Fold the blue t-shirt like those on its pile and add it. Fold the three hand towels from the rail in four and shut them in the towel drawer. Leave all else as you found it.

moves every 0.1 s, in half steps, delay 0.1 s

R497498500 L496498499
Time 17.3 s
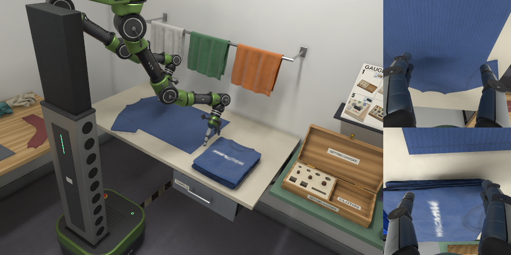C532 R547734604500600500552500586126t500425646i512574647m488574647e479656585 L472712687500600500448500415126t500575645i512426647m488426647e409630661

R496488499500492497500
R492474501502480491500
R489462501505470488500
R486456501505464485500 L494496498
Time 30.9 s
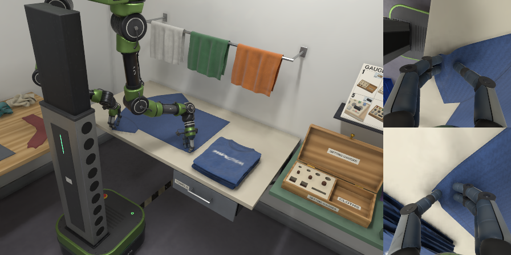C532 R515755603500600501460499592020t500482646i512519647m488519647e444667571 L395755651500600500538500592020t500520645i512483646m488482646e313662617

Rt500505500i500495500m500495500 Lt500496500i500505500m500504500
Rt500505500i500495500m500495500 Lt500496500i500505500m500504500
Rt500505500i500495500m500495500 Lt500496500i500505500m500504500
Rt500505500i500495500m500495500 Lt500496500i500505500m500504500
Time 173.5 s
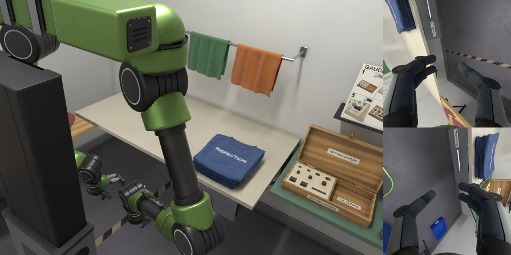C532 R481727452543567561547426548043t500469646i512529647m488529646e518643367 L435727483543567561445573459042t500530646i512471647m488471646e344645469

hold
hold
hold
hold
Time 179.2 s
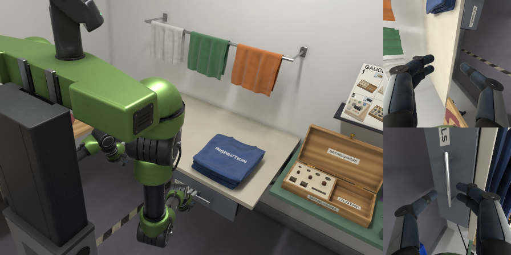C532 R525774521547550573527413542035t500473645i512526647m488525646e486698410 L447709524547550573472587458050t500534645i512467647m488467646e362690438

R513510516
R517514523
R518516526
R518514528
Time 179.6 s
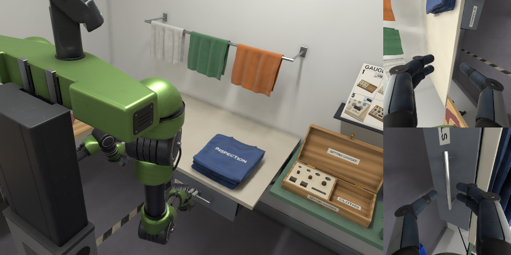C532 R527776523547550573527413542035t500473645i512526647m488525646e487698413 L447709524547550573472587458050t500534645i512467647m488467646e362690438

R519516527
R521514528
R519514527
R514510520
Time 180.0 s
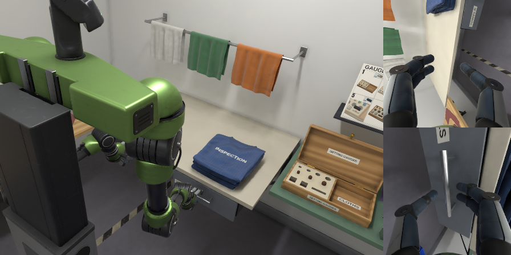C532 R531778528547550573527413542035t500473645i512526647m488525646e489697419 L447709524547550573472587458050t500534645i512467647m488467646e362690438

hold
hold
hold
hold
hold
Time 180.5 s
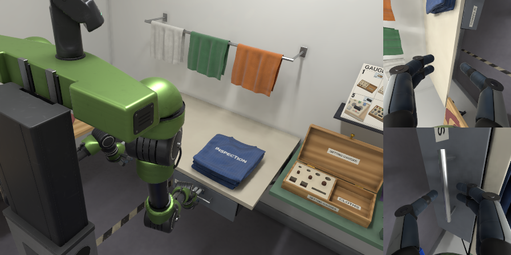C532 R532780530547550573527413542035t500473645i512526647m488525646e490696423 L447709524547550573472587458050t500534645i512467647m488467646e362690438

Rt500504500i500496500m500496500
Ri500495500
Rt500504500i500495500m500496500
Rt500504500i500495500m500496500
Rt500504500i500495500m500496500
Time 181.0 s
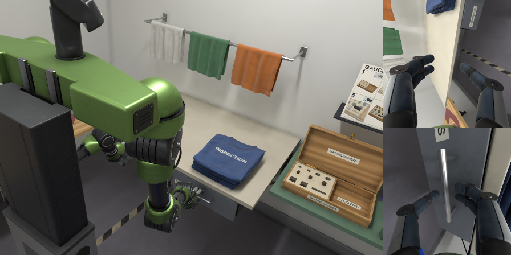C532 R532780530547550573527413542028t500477645i512522647m488522646e490696423 L447709524547550573472587458050t500534645i512467647m488467646e362690438

Rt500504500i500495500m500496500
Rt500504500i500495500m500496500
Rt500504500i500495500m500496500
Rt500504500i500495500m500496500
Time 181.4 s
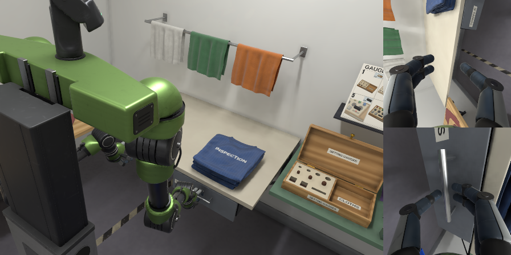C532 R532780530547550573527413542019t500481645i512516647m488518646e490696423 L447709524547550573472587458050t500534645i512467647m488467646e362690438

Rt500504500i500495500m500496500
Rt500504500i500495500m500496500
Rt500504500i500495500m500496500
Rt500499500i500495500m500496500
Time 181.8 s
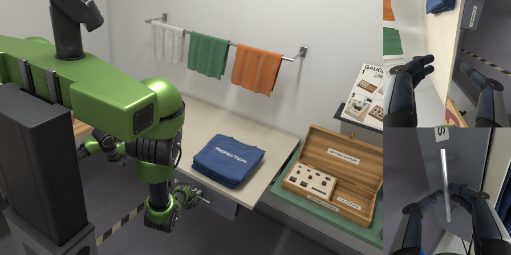C532 R532780530547550573527414542009t500486645i512511647m488513646e490696423 L447709524547550573472587458050t500534645i512467647m488467646e362690438

Ri500499500m500496500
Rm500496500
Rm500496500
Rm500495500
Rt500505498i500494498m500497498
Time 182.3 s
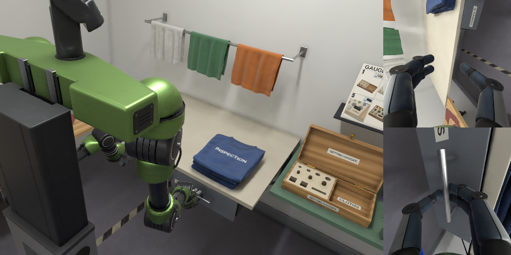C532 R532780530547550573527413542007t500485645i512509647m488508647e490696423 L447709524547550573472587458050t500534645i512467647m488467646e362690438

Rt500515493i500487494m500490494
Rt500523488i500481490m500483490
Rt500523487i500480489m500482490
Rt500521489i500483491m500484492
Ri500489495
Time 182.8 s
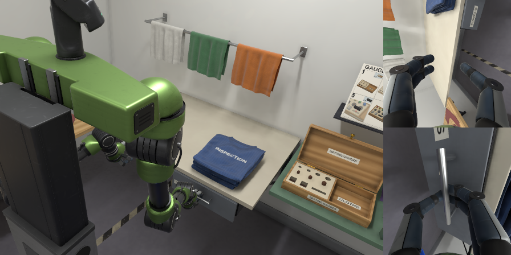C532 R532781530547551572527414543000t500492642i512500643m488500642e490696424 L447709524547550573472587458050t500534645i512467647m488467646e362690438

Ri500489494
hold
hold
hold
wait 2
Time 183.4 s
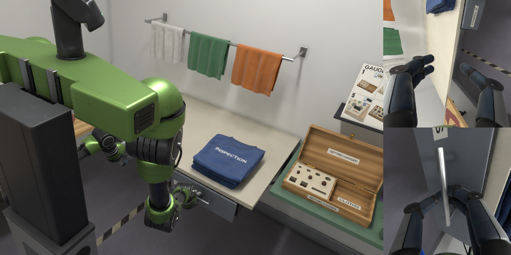C532 R532780530547550573527413542000t500491642i512498643m488498642e490696423 L447709524547550573472587458050t500534645i512467647m488467646e362690438

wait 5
R497492495
R494492492
R492492488
R489492482t500519490
R484492476i500489494
R481492470
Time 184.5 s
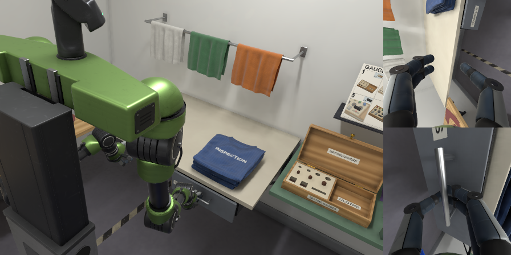C532 R532780529547550573527413542000t500491642i512498643m488498642e490696422 L447709524547550573472586458050t500534645i512467647m488467646e362690438

R478492465
R475492462
R471494457
R468492451
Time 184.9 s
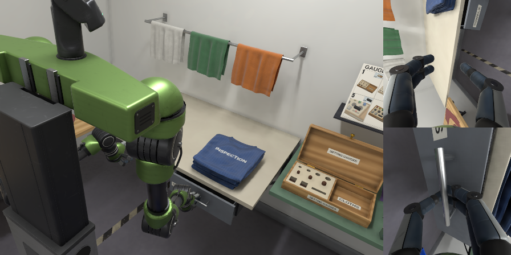C532 R529780525547550573527413542000t500491643i512498643m488498642e488697417 L447709524547550573472587458050t500534645i512467647m488467646e362690438

R466494447
R466494444
R466492444
R466492444
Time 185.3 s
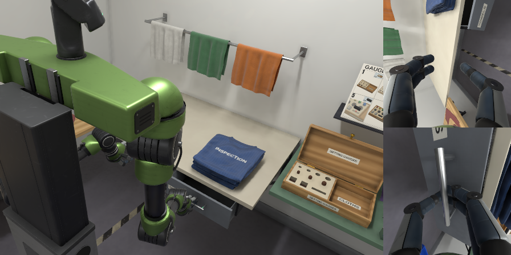C532 R524780519547550573527413542000t500491643i512498643m488498642e486698410 L447709524547550573472587458050t500534645i512467647m488467646e362690438

R466494444
R466494444
R466494444
R466494444
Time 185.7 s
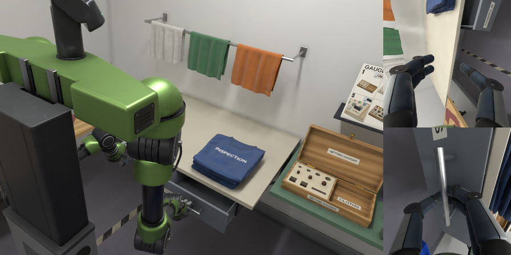C532 R519780511547550573527413542000t500491643i512498643m488498642e485698402 L447709524547550573472587458050t500534645i512467647m488467646e362690438

R467494443
R467494443
R466494442
R467494443
